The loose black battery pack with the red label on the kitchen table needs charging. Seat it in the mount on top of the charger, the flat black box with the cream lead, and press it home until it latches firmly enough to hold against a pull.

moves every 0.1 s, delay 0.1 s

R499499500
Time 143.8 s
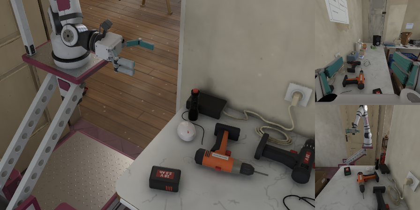C541 R489633454590508458458500409120e415559528

R499501500501499502500
R499503499503499505500
R498506499505498509500
R497510499507497512500
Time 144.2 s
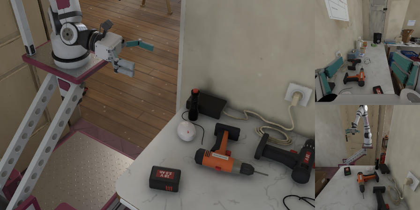C541 R489635454590514459459501409120e415558529

R496512498508497514500
R496515498509497514500
R496516497509496515500
R496517496509496516500
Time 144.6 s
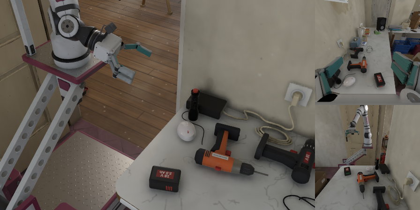C541 R487641453587536467463504407120e414558531

R497519495509496515500
R498522495509496515500
R497525493508496516500
R497527491508495516500
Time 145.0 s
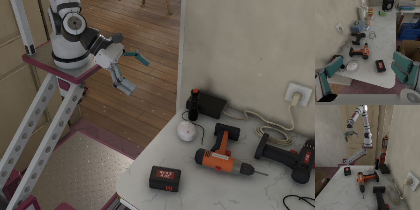C541 R486650450578559479468509406120e416559528

R500532490508494515500
R501538487508495515500e520518468
R503543485507495513500e522522464
R503546482504495511500e523526463
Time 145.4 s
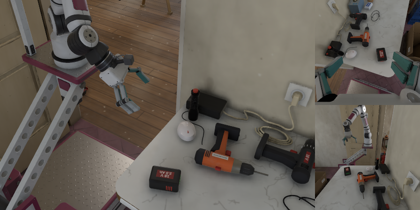C541 R487666445564577493473514405120e423565516

R505547482502495508500
R507547481500496505500
R508545480498497502500
R509545480496498500500
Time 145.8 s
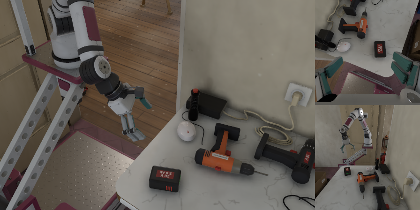C541 R489687436555583500478514403120e433577500

R510544481495499497500
R511544481493499495500
R509540481492500494500
R509535484493501494500e487530472
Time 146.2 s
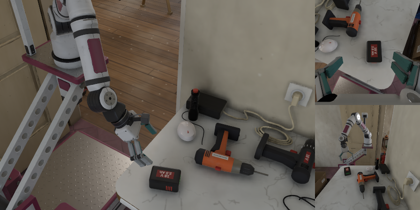C541 R494707428559581495481507402120e436592487

R507525488494501494500e486524478
R504518491495500495500e488519484
R503511494496500497500
R502505496498501498500
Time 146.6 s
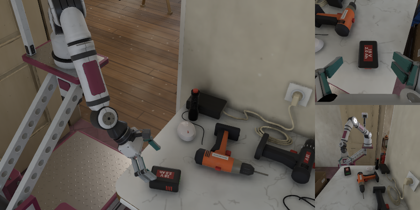C541 R497719422564576489482501402120e432603477

R500501498499501499500
hold
hold
hold
hold
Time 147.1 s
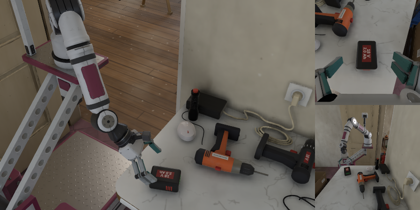C541 R498720422565575487481500402120e431605475

R499497501
R499496501
hold
hold
R501500500500500500476
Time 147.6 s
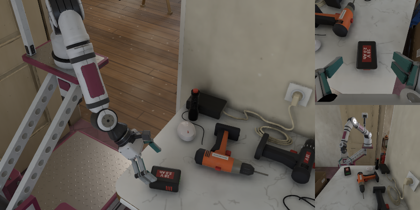C541 R498719422565575487481500402120e431605476

R505509500
R510519501
R513525501
R513524499
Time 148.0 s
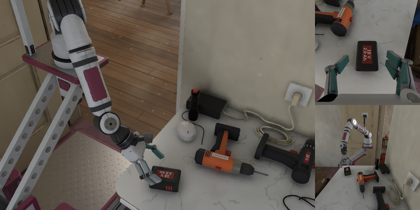C541 R500724422565575488481500402096e432609474

R510520499
R507514500
R504507500
hold
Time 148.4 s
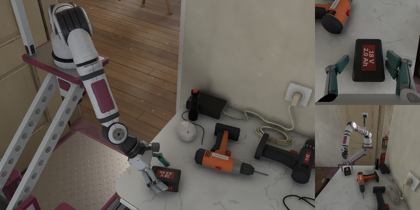C541 R505733421565575488481500402096e435617471

R500499501
hold
R499499500
hold
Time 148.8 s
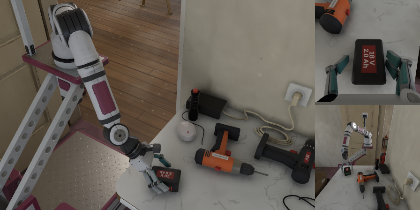C541 R506734421565575487481500402096e436618471

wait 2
R499498501500500500460
R499498501500500500460
R500498500500500500460
R500499500500500500460
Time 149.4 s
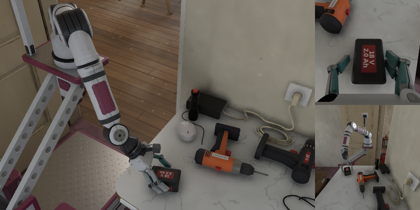C541 R505734421565575487481500402084e436618471

R500499501500500499490
R499499501500500499490
R503495500500500500490
R508487498
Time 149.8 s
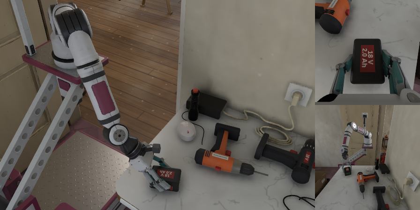C541 R505734421565575487481500402070e435618471

R515475496
R520467495500501500500
R527462497499502500500
R531460500499503500500
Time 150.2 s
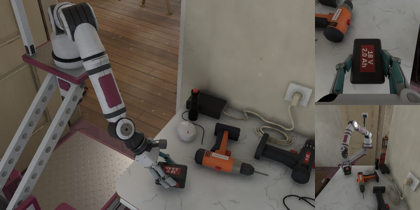C541 R512725420565575487480500402070e441614475

R535460505500503499500
R538461510500503499500
R538466516500503500500
R538469521500504500500
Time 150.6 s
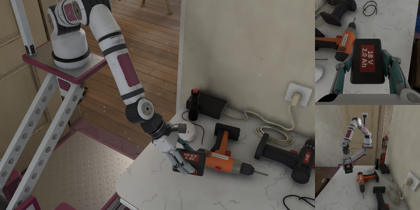C541 R527709422564575484476500403070e451606485

R537474527499504500500
R536478532499504500500
R535482536500504499500
R532486539500504499500
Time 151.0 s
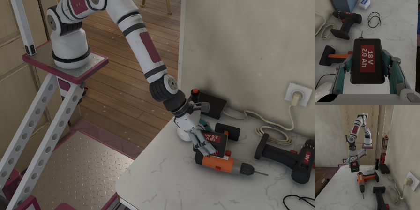C541 R544699433563575480470500405070e461599498

R530491542500504500500
R528494544500504500500
R525497546500504499500
R521500547500504499500
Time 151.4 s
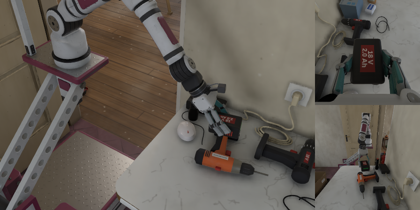C541 R558695451562575476464500407070e469595511

R518502549500503500500
R516505550500503500500
R512509550501504500500
R507510549501504500500
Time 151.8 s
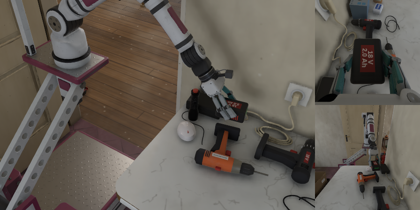C541 R567697473560575472459500409070e472593518

R504510550501503499500
R499513550501502499500
R494515550500502500500
R488516549500502500500
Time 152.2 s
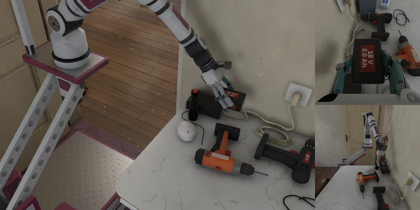C541 R569703495559575470454501411070e472595516

R483515544
R479514534
R479512527
R481508519
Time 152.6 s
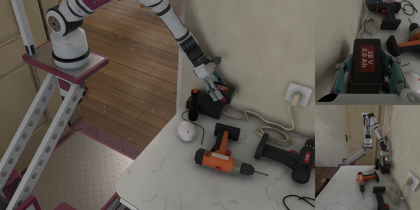C541 R562711514559575468452500412070e475597519

R484505514
R487503508
R492501504
R495499502
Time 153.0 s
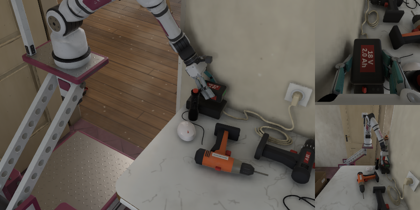C541 R556714520559575469452500412070e475597519

R497498501500501500500
hold
hold
hold
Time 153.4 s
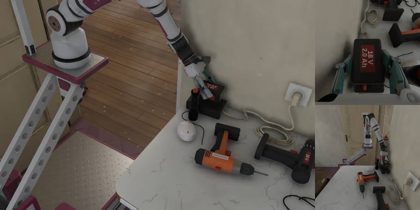C541 R555715521558575468452500412070e475597519

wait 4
R500501496500500501500
R500505494
R500506496
R499506499
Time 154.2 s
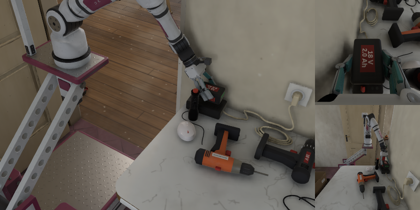C541 R555717519557576468452500412070e476598518

R499506500
R498505500
R498504500
R499503500
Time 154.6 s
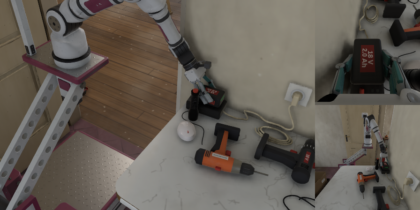C541 R555720519557576468452500412070e477601517

R499504500
R499506500
R499509500
R499511500
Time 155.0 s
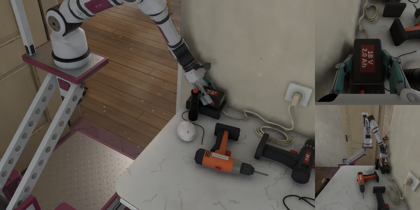C541 R555721519558575468452500413070e478603517

R499513500
R499514500
R499514500
hold
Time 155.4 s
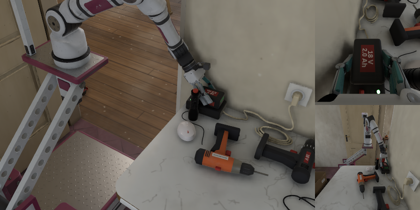C541 R555722519558574468452500413070e478603516

hold
R499508500
R499502500
R499498500
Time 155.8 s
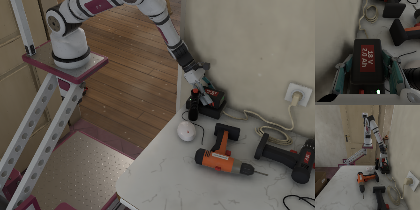C541 R555722519559574467452500413070e478603516

R499495500
hold
R499495500
hold
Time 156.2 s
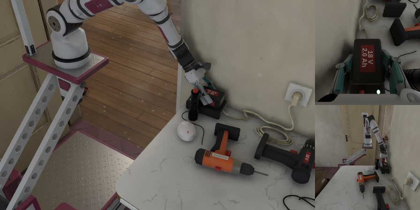C541 R555721519558575468452500412070e478602517

hold
R499497500
R499499500500500500510
hold
hold
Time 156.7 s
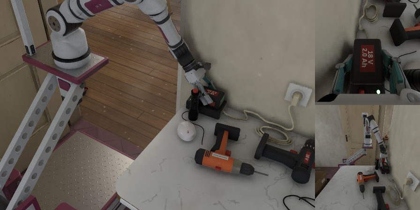C541 R555721519558575468452500412074e478603517

hold
R499498500
R499492500
R500483499
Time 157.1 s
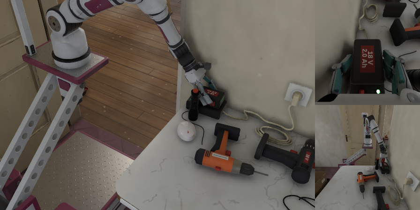C541 R555721519557575468452500413080e478602517

R502471497
R504463494
R504459490
R504460487
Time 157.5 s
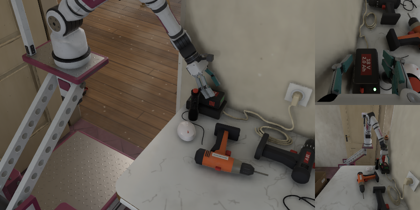C541 R557709517557575468452500413080e473594520

R503465486
R502472486
R501479487
R500485490
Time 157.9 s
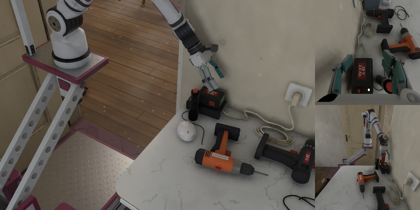C541 R558695511557576468452500412080e467584524

R499492495
hold
hold
hold
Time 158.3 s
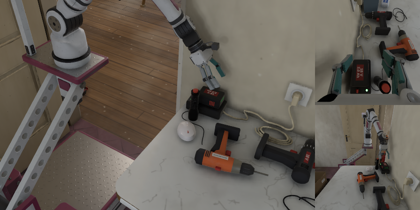C541 R558693509557576468452500413080e465582525

hold
hold
hold
hold
